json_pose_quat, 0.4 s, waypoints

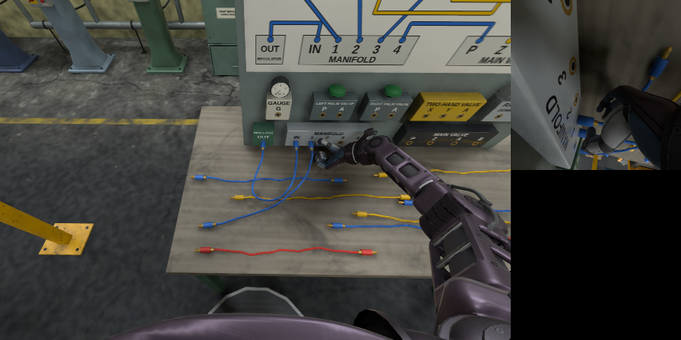R 601 -178 870, 55 83 -6, -16 3 -99, 18, tips 14 18 91, 14 60 92, 5 37 63, -8 34 55, -18 33 50. Base. Head 2 56. Camera 123 0 1446, 56 2 -83, 3 -100 0
{"arm": {"position": [0.601, -0.178, 0.870], "rotation": [0.670, -0.678, 0.262, -0.149], "gripper": 0.018, "thumb": [0.014, 0.018, 0.091], "index": [0.014, 0.060, 0.092], "middle": [0.005, 0.037, 0.063], "ring": [-0.008, 0.034, 0.055], "little": [-0.018, 0.033, 0.050]}, "base": [0.000, 0.000, 0.000], "head": [0.027, 0.978]}

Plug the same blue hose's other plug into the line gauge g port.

{"arm": {"position": [0.560, -0.199, 0.889], "rotation": [0.657, -0.717, 0.161, -0.167], "thumb": [0.014, 0.018, 0.090], "index": [0.014, 0.061, 0.091], "middle": [0.005, 0.036, 0.062]}}
